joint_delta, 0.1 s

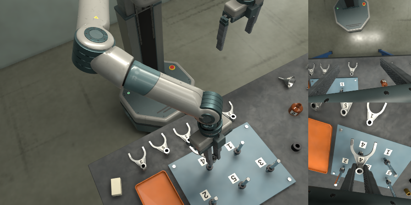R joints 100 31 -118 74 -85 59 -139, 792 -260 145, 26 1 -97, -4 100 0, 23. L joints 105 24 -90 110 -76 90 -93, 521 46 300, 0 0 -100, 0 100 0, 128. Torso joints 784. Camera 940 -533 979, -46 24 -86, 56 83 -7

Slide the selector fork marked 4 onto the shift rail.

R498500498499498496501477
